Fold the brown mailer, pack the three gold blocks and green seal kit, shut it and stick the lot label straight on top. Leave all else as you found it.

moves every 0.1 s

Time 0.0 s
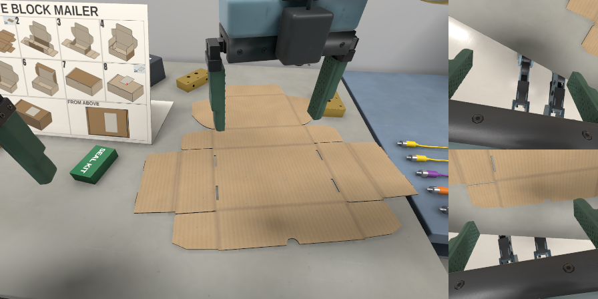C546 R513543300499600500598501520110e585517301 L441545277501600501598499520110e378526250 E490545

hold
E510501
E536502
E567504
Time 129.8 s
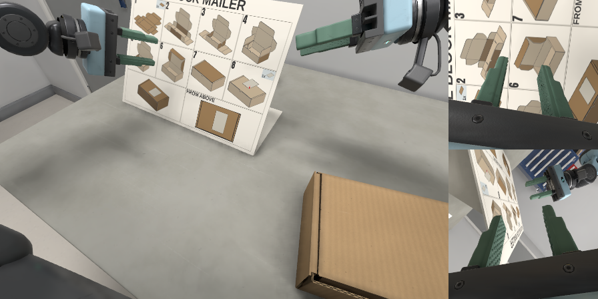C548 R530538340410536525459450424044e608543259 L460550367573538557470593477036e368539280 E519547

hold
hold
hold
R505513514
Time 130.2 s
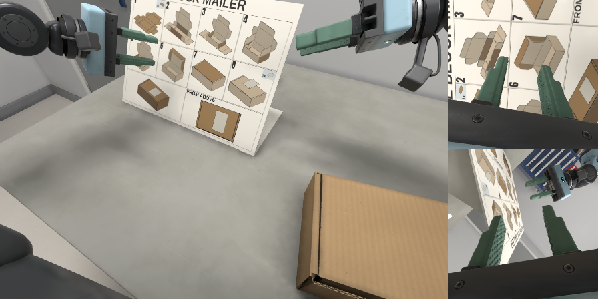C548 R530538340410536525459450424044e608543259 L460550367573538557470593477036e368539280 E519547

R508526528500500500492
R501528528
R490522521
R483515513
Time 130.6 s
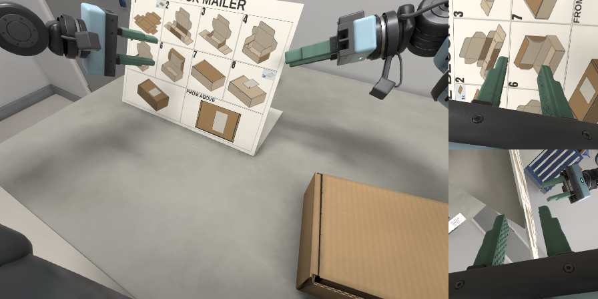C548 R528549351410536525459450424036e599547265 L460550367573538557470593477036e368539280 E519547

R479511509500500500500
R478510507
R479509506
R487505504
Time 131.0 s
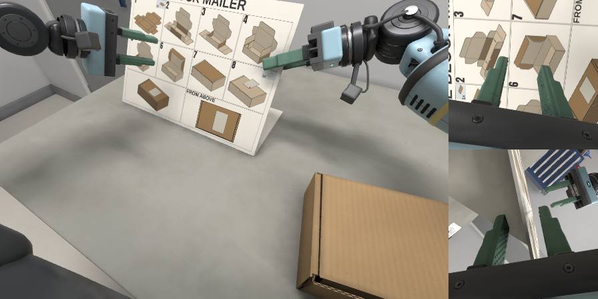C548 R519553354410536524459450424036e593549268 L460550367573538557470593477036e368539280 E519547

hold
hold
R501499500500500500464
hold
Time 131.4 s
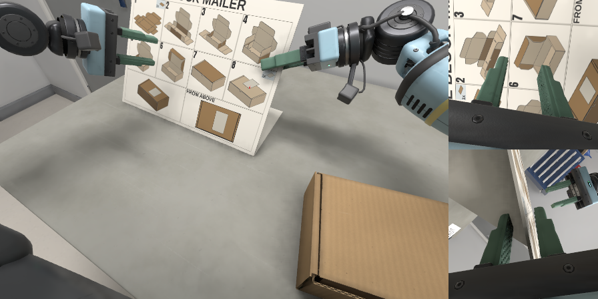C548 R519553354410536525459450424020e592549268 L460550367573538557470593477036e368539280 E519547

hold
hold
hold
hold
R504497498
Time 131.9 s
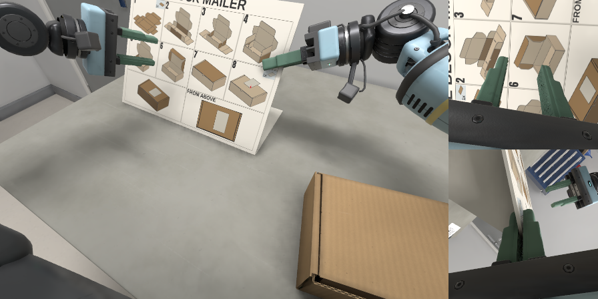C548 R519553354410537525458450424003e592548268 L460550367573538557470593477036e368539280 E519547

R510493495500499500500
R522493490501498500500
R532496486501497501500
R538498484501497502500
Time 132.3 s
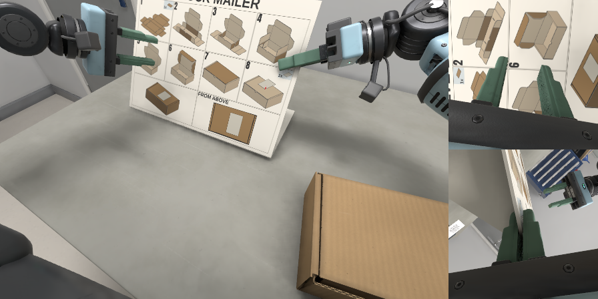C548 R528552350410538522460450423003e598548265 L460550367573538556470593477036e369539280 E519547

R536498484501498502500
R536498484501498502500
R536498484501497502500
R536499485501498502500
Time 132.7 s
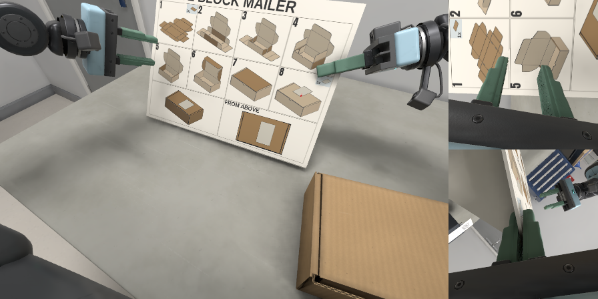C548 R544551343409538518464450421003e607549259 L460550367573538556470593477036e368539280 E519547

R536499485501498502500
R537499484501497502500
R536499484
R536499484501498502500e515498486
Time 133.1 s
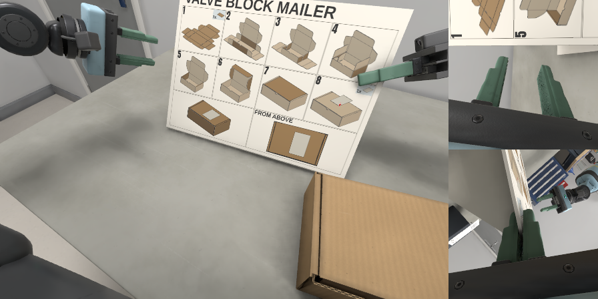C548 R561551336408538515467450420003e614550253 L460550367573538556470593477036e368539280 E519547

R536498484501497502500
R536498484500498501500
R536499484500498501500
R536499484501498502500
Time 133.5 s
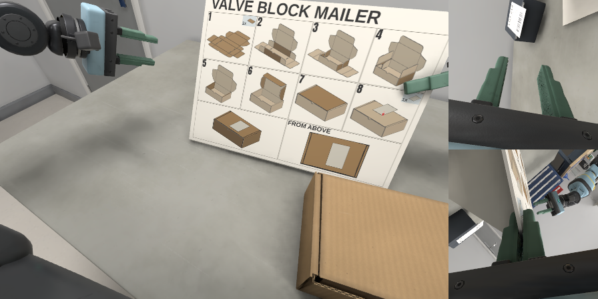C548 R577551329408538510470450419003e618548249 L460550367573538556470593477036e368539280 E519547

R533499486501498502500
R520499492
R506499497
hold
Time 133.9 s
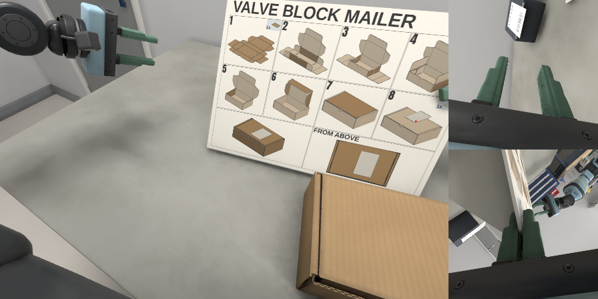C548 R586551325408538509472450418003e620547247 L460550367573538557470593477036e368539280 E519547

hold
R500499501501499503500 L516505515
L532510531
R500500501 L539513538
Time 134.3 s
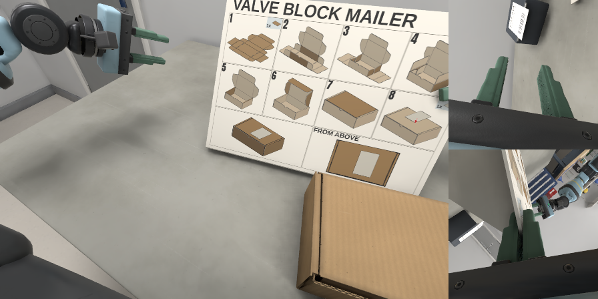C548 R586551325407537508473450418003e619547248 L467552374574538556470593477036e374539288 E519547

L537512537e537497535
L537511535
L537510536
L538512537
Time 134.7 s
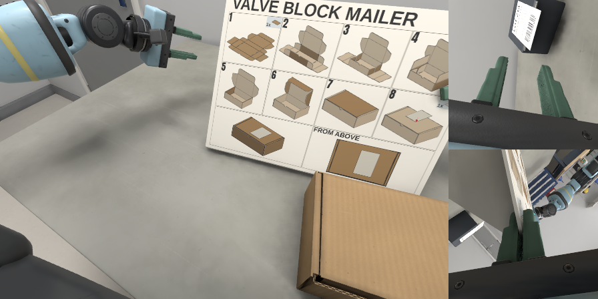C548 R586550325407537508473450418003e619547248 L483556390574538556470593477036e392539302 E519547

L534512534
L521507521
L507502507501499500500
hold
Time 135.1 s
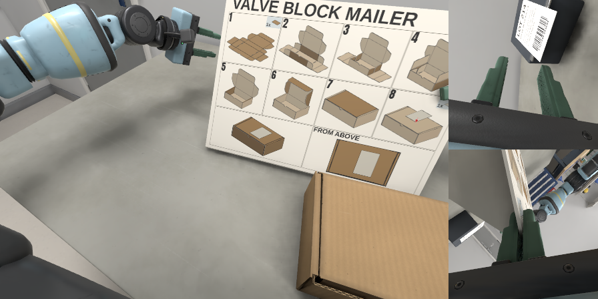C548 R586551325407537508473450418003e619547247 L493560400573538556470593477036e404542309 E519547

hold
hold
hold
L509513500e506501502
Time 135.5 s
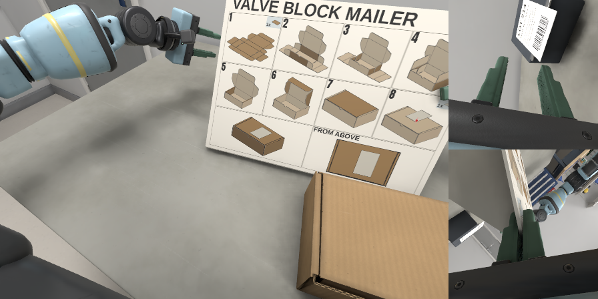C548 R586551325407537508473450418003e619547247 L492560400573537557470593477036e404542309 E519547

L519525499500499500494
L523528501
L521523504
L518515508
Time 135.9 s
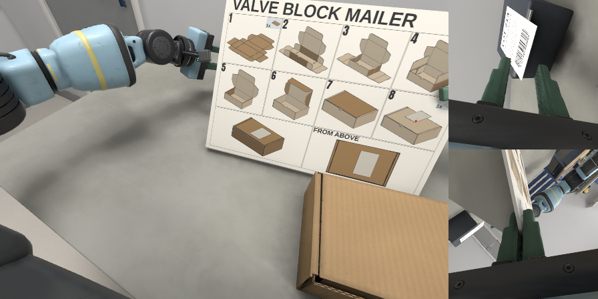C548 R586551325407537508473450418003e619547247 L501570401573537557471593477030e411545311 E519547

L516510510500500500470
L510505507
hold
hold
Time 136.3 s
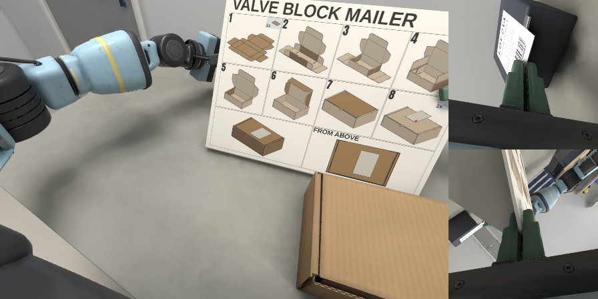C548 R586551325407537508473450418003e619547248 L506572404573537557471593478002e417548313 E519547

L498502500
L497494499
L495483498
L488469493e486477497
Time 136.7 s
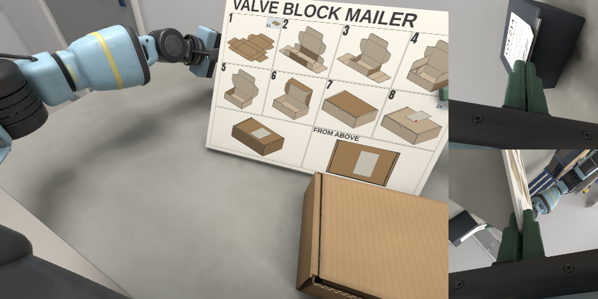C548 R586551325407537508473450418003e619547247 L505569403573537557471593477000e416546312 E519547

L481456486e476469493
L475457477500499500500e465469487
L472469473e461476484
L480483481
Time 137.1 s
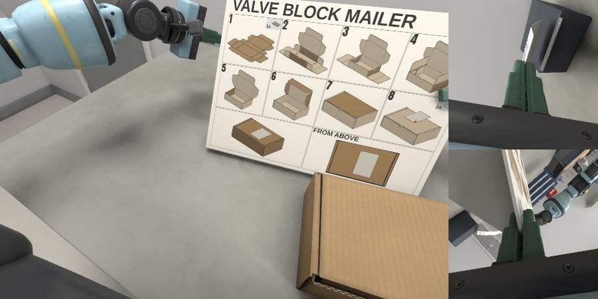C548 R586551325407537508473450418003e619547248 L495552395572537558471593477000e402534307 E519547

hold
hold
hold
L482492482500498500500
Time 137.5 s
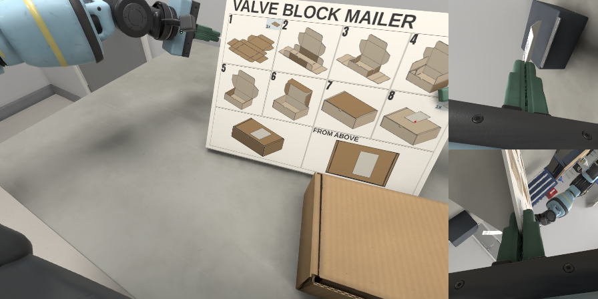C548 R586551325407537508473450418003e619547247 L494551393572537558471593477000e400533306 E519547

L464484463500497500500
L457480457500497500500
L459482457500498500500
L460483457500498500500
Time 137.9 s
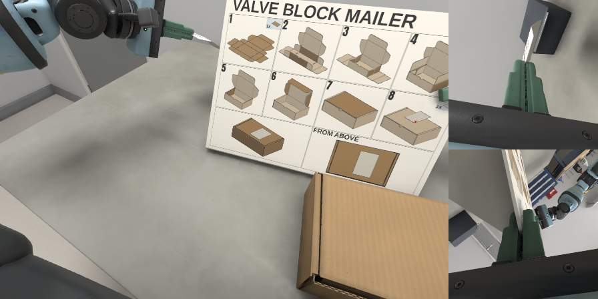C548 R586551325407537508473450418003e619547248 L477544375570537561472593476000e380531293 E519547

L460483458499498500500e463503461
L459482457499497501500
L459482457
L459482457500498500500
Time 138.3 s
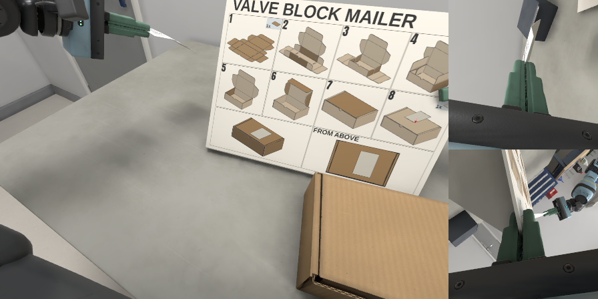C548 R586551325407537508473450418003e619547248 L460536356567537564473593474000e365535275 E519547

L462484460500498500500
L477490475
L492497492
L500500500
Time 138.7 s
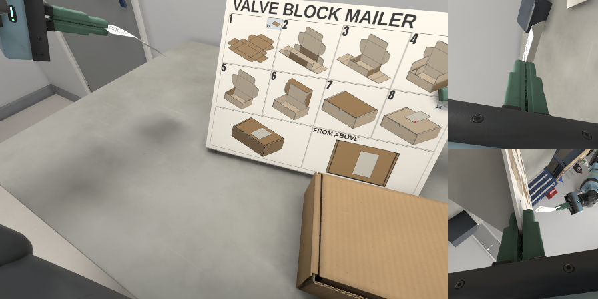C548 R586551325407537508473450418003e619547248 L450531345566537566473593474000e359540263 E519547

hold
R497499501
R484499507501502502500
R470499513500503502500
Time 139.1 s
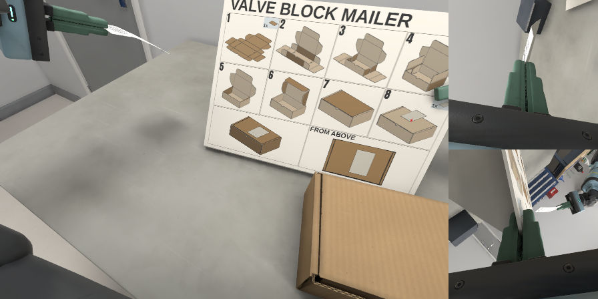C548 R583551327408537510472450418003e619548248 L450531345566537565473593474000e359540263 E519547

R465499515500502502500
R464499516500502502500
R464499516501502502500
R464499515501502502500 L500500500500499500500
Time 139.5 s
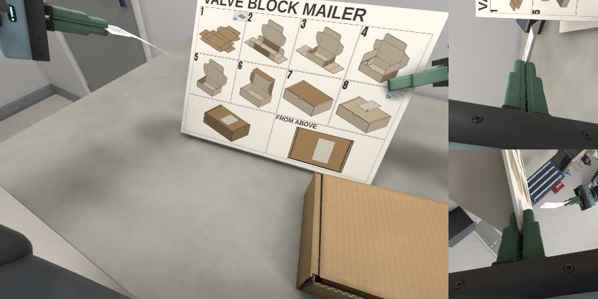C548 R568551334408537514468450419003e616550251 L450532345566538565473593474000e359540263 E519547

R463498515500502502500
R464498516500502502500
R464499516501502502500
R464499516501503502500
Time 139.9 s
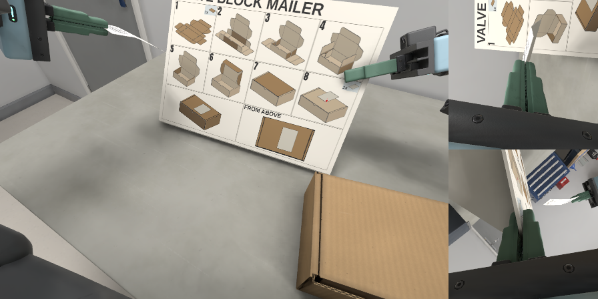C548 R551551340408536517465450421003e610550257 L450532345565538566473593473000e359540263 E519547

R464499515e485495513
R464498515500502501500e483494514
R465498516500503501500
R464500516501503502500
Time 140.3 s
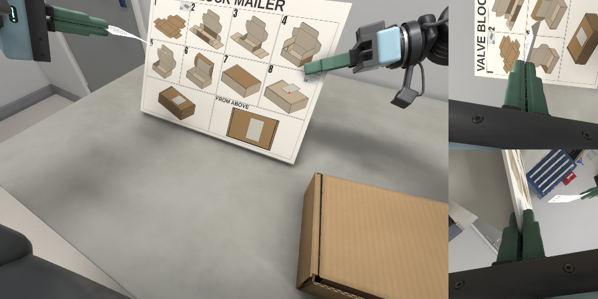C548 R535551347409537521462450423003e602548262 L450532345565538566473593474000e359540263 E519547

R464499516501502502500
R466499514501502502500
R474502511501502502500
R484507507500501500535
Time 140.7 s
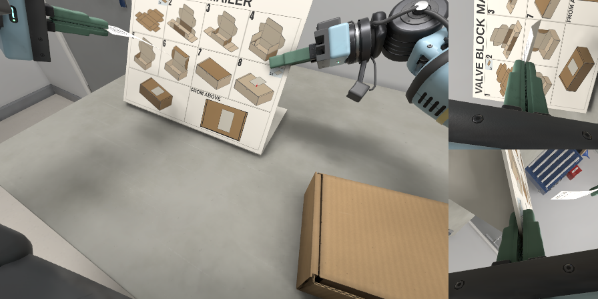C548 R521552353410536524459450424003e593548268 L450532345565538566473593473000e359540263 E519547

R494505503
hold
hold
hold
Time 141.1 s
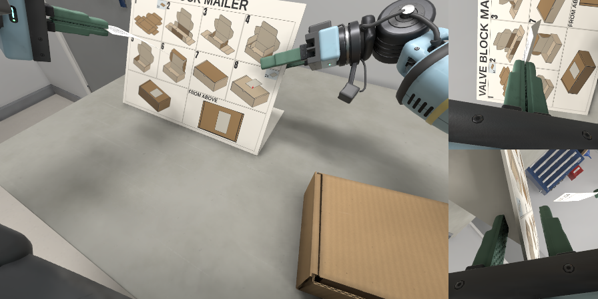C548 R519553354410536524459450424038e592548268 L450532345565538566473593474000e359540263 E519547

hold
hold
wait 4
R500500499
hold
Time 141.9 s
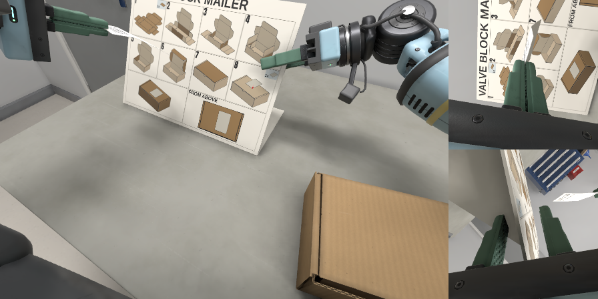C548 R519553354410536524459450424038e592548268 L450532345565538566473593474000e359540263 E519547

hold
hold
R519492495
R538485488
R547485481
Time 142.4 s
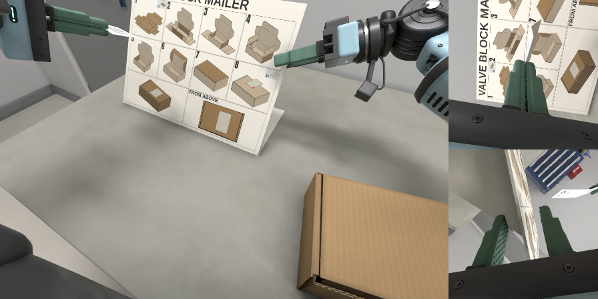C548 R527550351410536525459450424038e598547265 L450532345565537566473593474000e359540263 E519547

R547489475500498500500
R546493471500497500500
R546495468500497500500
R546496466500496500500
